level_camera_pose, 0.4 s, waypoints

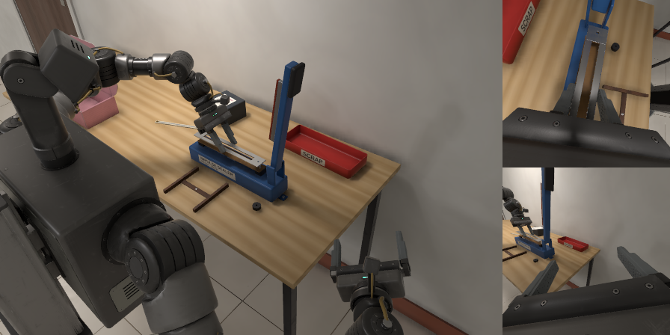R 190 654 540, 18 7 98, 94 -32 -15, 110. L -125 790 1075, 43 82 -37, -65 0 -76, 42. Base. Camera 1683, -4 64 77, 100 6 0
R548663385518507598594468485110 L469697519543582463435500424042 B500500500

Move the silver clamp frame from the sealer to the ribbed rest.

R547663385 L456706506543582463435500424029
